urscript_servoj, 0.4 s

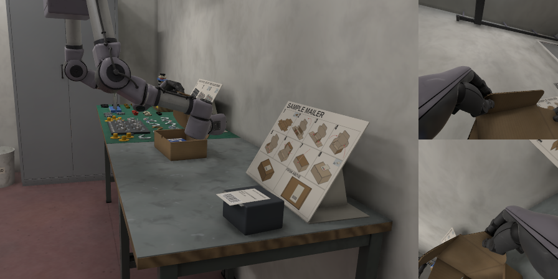R joints 0 15 74 114 -48 -20, 479 -156 176, 16 98 -9, 99 -16 0, 0, tips 14 42 124, 21 54 125, 5 54 126, -12 42 57, -27 38 53. L joints -6 10 82 140 -58 -109, 449 91 247, 57 -79 -22, -34 1 -94, 0, tips 15 -41 123, 21 -53 125, 5 -52 125, -12 -43 56, -28 -40 50. Torso joints 678. Base. Camera -159 -1442 420, 43 87 -23, 90 -44 3
servoj([0.0013, 0.2620, 1.2927, 1.9865, -0.8445, -0.3520]) # right
rq_move(255) # right
set_thumb([0.014, 0.042, 0.124]) # right
set_index([0.021, 0.054, 0.125]) # right
set_middle([0.005, 0.054, 0.126]) # right
set_ring([-0.012, 0.042, 0.057]) # right
set_little([-0.027, 0.038, 0.053]) # right
servoj([-0.1127, 0.1755, 1.4299, 2.4395, -1.0139, -1.8992]) # left
rq_move(255) # left
set_thumb([0.015, -0.041, 0.123]) # left
set_index([0.021, -0.053, 0.125]) # left
set_middle([0.005, -0.052, 0.125]) # left
set_ring([-0.012, -0.043, 0.056]) # left
set_little([-0.028, -0.040, 0.050]) # left
set_torso([0.678])
set_base([0.000, 0.000, 0.0000])

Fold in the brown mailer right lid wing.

servoj([-0.2282, 0.1711, 1.5333, 2.1596, -0.4439, -0.5401]) # right
rq_move(254) # right
set_thumb([0.021, 0.079, 0.103]) # right
set_index([0.020, 0.036, 0.116]) # right
set_middle([0.005, 0.034, 0.114]) # right
set_ring([-0.012, 0.042, 0.056]) # right
set_little([-0.027, 0.040, 0.051]) # right
servoj([-0.1141, 0.1758, 1.4315, 2.4395, -1.0126, -1.8995]) # left
set_thumb([0.020, -0.075, 0.105]) # left
set_index([0.019, -0.032, 0.114]) # left
set_middle([0.005, -0.034, 0.114]) # left
set_ring([-0.012, -0.042, 0.057]) # left
set_little([-0.027, -0.040, 0.051]) # left
set_base([0.000, 0.000, 0.0001])
